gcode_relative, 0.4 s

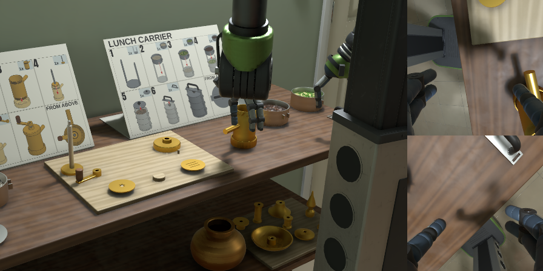R 474 -341 105, -1 0 -100, -56 -83 0, 79, tips 0 -49 146, 12 48 147, -12 48 146. L 420 4 119, -26 1 -97, 97 -3 -26, 103, tips 0 61 146, 12 -59 147, -12 -60 147. Base. Camera -805 758 700, 81 -42 -40, -45 -89 4

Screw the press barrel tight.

T1 G91 G1 X0.0 Y0.0 Z0.0 A0.0 B0.0 C0.0 S79.6
T2 G91 G1 X65.9 Y-39.3 Z6.7 A0.7 B-9.9 C23.4 S74.2
T2 M100 (thumb) 0.0 -14.5 0.7
T2 M100 (index) 0.0 11.2 0.6
T2 M100 (middle) 0.0 12.3 0.6
